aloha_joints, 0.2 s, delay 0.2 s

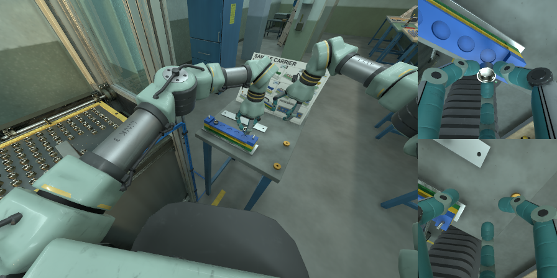R joints 100 32 -96 61 -110 105 -65, 641 -248 160, 6 13 -99, -48 -87 -14, 48, tips 0 -47 147, 21 12 147, -21 13 146. L joints 98 -9 -101 50 -109 105 -33, 570 -90 115, -1 1 -100, 53 -85 -1, 21, tips 0 17 146, 16 -10 146, -16 -9 147. Torso joints 398. Base. Head 8 47. Camera 107 8 532, 67 10 -74, 14 -99 0
[1.712, -0.157, -1.756, 0.880, -1.910, 1.827, -0.574, 0.14, 0.000, 0.017, 0.146, 0.016, -0.010, 0.146, -0.016, -0.009, 0.147, 1.750, 0.554, -1.683, 1.065, -1.928, 1.825, -1.136, 0.34, 0.000, -0.047, 0.147, 0.021, 0.012, 0.147, -0.021, 0.013, 0.146, 0.398, 0.000, 0.000, 0.000, 0.140, 0.821]

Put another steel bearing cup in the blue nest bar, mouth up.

[1.691, -0.170, -1.760, 0.849, -1.915, 1.803, -0.588, 0.04, 0.000, 0.011, 0.144, 0.009, -0.006, 0.143, -0.008, -0.005, 0.144, 1.750, 0.554, -1.683, 1.064, -1.928, 1.825, -1.137, 0.34, 0.000, -0.047, 0.147, 0.021, 0.013, 0.146, -0.021, 0.013, 0.146, 0.398, 0.000, 0.000, 0.000, 0.138, 0.821]
